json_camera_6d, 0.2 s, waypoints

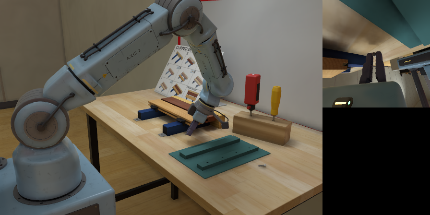R 101 85 1014, -45 84 31, -9 31 -95, 8. Base. Camera 431, 0 -95 -31
{"arm": {"position": [0.101, 0.085, 1.014], "rotation": [0.890, 0.453, 0.059, -0.093, 0.305, -0.948], "gripper": 0.008}, "base": [0.000, 0.000, 0.000]}

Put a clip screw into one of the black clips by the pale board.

{"arm": {"position": [0.101, 0.078, 1.012], "rotation": [0.889, 0.455, 0.051, -0.103, 0.306, -0.947], "gripper": 0.000}, "base": [0.000, 0.000, 0.000]}
